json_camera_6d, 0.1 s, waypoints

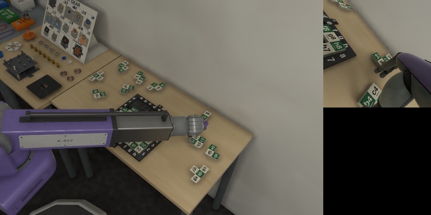R 138 115 1324, -3 65 76, 35 -71 62, 69, tips 15 5 123, 24 89 123, 6 89 123, -9 31 79, -18 32 70. Base. Camera 1907, 2 -67 -74
{"arm": {"position": [0.138, 0.115, 1.324], "rotation": [-0.937, -0.281, 0.207, 0.348, -0.706, 0.617], "gripper": 0.069, "thumb": [0.015, 0.005, 0.123], "index": [0.024, 0.089, 0.123], "middle": [0.006, 0.089, 0.123], "ring": [-0.009, 0.031, 0.079], "little": [-0.018, 0.032, 0.070]}, "base": [0.000, 0.000, 0.000]}

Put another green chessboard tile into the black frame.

{"arm": {"position": [0.169, 0.137, 1.319], "rotation": [-0.840, -0.418, 0.347, 0.543, -0.630, 0.555], "gripper": 0.069, "thumb": [0.015, 0.004, 0.123], "index": [0.024, 0.089, 0.123], "middle": [0.007, 0.089, 0.123], "ring": [-0.009, 0.031, 0.078], "little": [-0.018, 0.032, 0.070]}, "base": [0.000, 0.000, 0.000]}
